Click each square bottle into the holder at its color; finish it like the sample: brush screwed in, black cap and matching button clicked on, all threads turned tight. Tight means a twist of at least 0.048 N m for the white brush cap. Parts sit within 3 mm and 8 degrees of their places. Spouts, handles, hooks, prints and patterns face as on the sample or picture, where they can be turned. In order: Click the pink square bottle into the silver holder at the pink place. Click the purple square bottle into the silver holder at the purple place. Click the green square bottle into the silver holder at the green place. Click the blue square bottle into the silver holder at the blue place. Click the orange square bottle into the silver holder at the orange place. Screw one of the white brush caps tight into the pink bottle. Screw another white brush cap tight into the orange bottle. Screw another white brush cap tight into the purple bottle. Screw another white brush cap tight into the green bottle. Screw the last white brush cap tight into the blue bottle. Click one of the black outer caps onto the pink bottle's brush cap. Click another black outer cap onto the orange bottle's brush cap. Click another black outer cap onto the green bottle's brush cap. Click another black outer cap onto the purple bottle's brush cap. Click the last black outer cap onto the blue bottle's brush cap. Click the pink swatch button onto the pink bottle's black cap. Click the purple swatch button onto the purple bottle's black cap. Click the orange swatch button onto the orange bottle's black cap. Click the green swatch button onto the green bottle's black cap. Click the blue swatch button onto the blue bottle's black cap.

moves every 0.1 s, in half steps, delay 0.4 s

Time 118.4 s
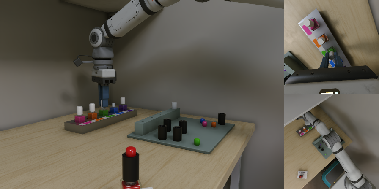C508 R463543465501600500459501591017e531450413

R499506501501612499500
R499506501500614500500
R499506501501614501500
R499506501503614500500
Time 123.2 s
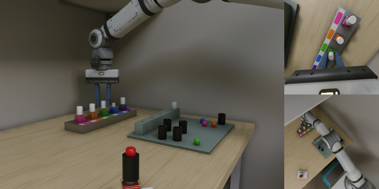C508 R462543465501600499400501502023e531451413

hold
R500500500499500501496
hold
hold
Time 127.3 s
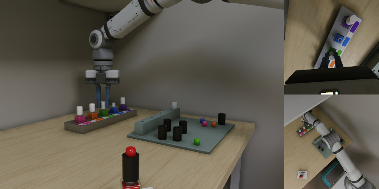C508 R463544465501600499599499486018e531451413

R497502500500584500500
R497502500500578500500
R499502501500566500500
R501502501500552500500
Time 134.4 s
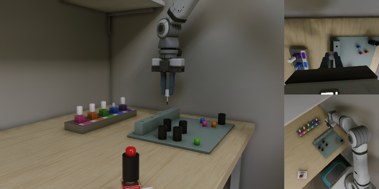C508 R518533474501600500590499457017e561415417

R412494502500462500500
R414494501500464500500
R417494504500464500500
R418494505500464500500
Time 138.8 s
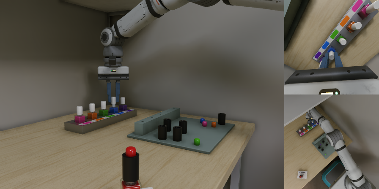C508 R470541477501600499402501481017e536452419

R500512500500538500500
R500508500500576500500
R500508500500600500500
R500506500501610499500
R500506500501612499500
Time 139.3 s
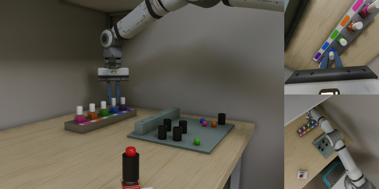C508 R470543477501600499401501483017e535453419

R500506500500612500500
R500506500500614500500
R500506500500614500500
R500506500501612499500
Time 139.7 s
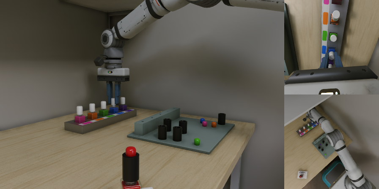C508 R470543477501600499407501538017e536453419

R500506500500612500500
R500506500500614500500
R500506500500614500500
R500506500501614499500
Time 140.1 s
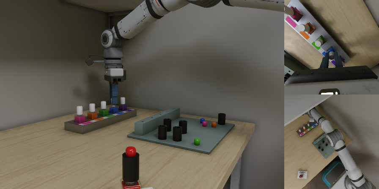C508 R470543477501600499475501597017e536452419

R500506500500614500500
R500506500500614500500
R500506500500612500500
R500506500500612500500
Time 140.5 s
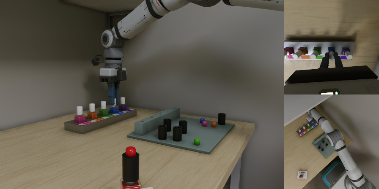C508 R470543477501600499555500584017e536452419

R500506500500614500500
R500506500500614500500
R500506500500614500500
R501506501500612500500
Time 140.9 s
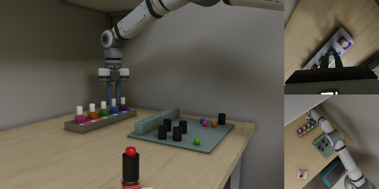C508 R470543477501600499597500526017e536452419

R501506501500612500500
R501506501500614500500
R500506500500614500500
R500506500500606500500
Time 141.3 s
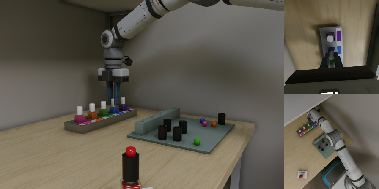C508 R470543477500600500584500446017e536452419

R500506500500594500510
R500506500500558500506
R500506500500522500500
hold
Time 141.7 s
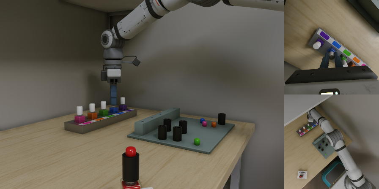C508 R470543477500600500507500400017e536452419

R500498500500496500500
R500498500500466500500
R500498500500432500500
R501496499500408500500
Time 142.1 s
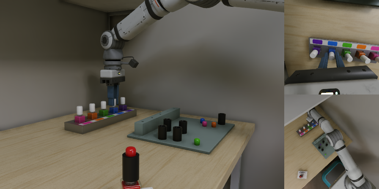C508 R470544477501600500464500407023e535453419

R501496499500396500500
R500498500500390500500
R501498501500388500500
R501498501499388499500
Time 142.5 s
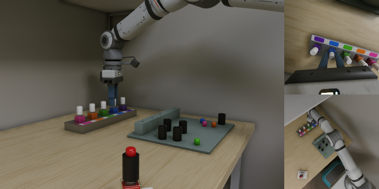C508 R470544477501600500488500401023e535453419

R500498500499388499500
R500500500499388501500
R501500499499388501500
R501500499500388500500
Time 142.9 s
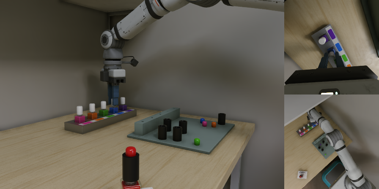C508 R470544477501600500554500416023e536452419

R499500499500388500500
R500500500500388500500
R501498501500388500500
R500498500500388500500
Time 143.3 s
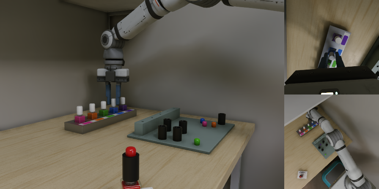C508 R470543477500600499600499494023e536452419

R500500500500388500500
R500500500500388500500
R500500500500388500500
R501500499500388500500
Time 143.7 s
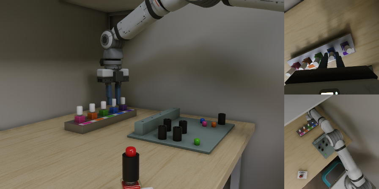C508 R470543477501600500572500569023e536452419

R501500499500390500500
R500498500500390500500
R500498500500388500500
R500500500500388500500
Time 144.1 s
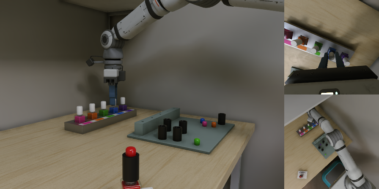C508 R470543477501600500497500600023e535452419

R500500500500388500500
R500500500500388500500
R500500500500390500500
R500498500500400500500
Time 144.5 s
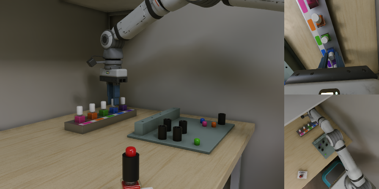C508 R470543477501600500425501566023e535452419

R500498500500416500500
R500500500500450500500
hold
hold
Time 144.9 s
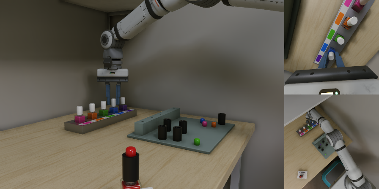C508 R470543477501600500401501489023e535452419

R503498500500500500496
hold
hold
R500500500500500500496
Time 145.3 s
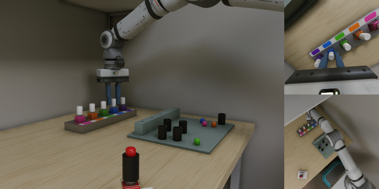C508 R470544477501600500413501451023e535453419

R499500499500500500496
R500500500500500500496
hold
R500500500500500500496
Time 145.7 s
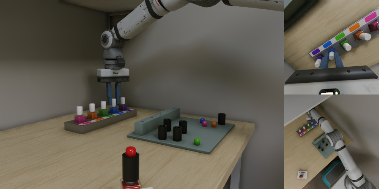C508 R470543477501600500413501451019e536452419

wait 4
R500502500
hold
hold
R500502500500536500500
R500504500500574500500
R500504500500596500500
R500506500500606500500
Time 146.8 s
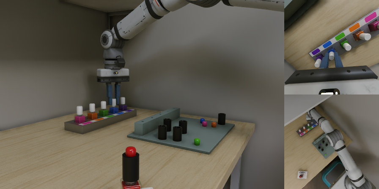C508 R470543477501600500413501451018e535452419

R500506500500612500500
R500506500500612500500
R500506500500612500500
R500506500500612500500
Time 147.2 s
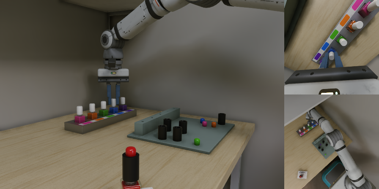C508 R470543477501600500400501493018e535453419

R500506500500614500500
R499506501500614500500
R499506501500612500500
R499506501500612500500
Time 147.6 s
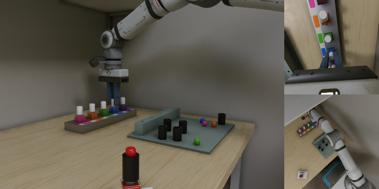C508 R470544477501600500427501569018e536453419

R499506501500612500500
R499506501500612500500
R499506501500612500500
R499506501500612500500
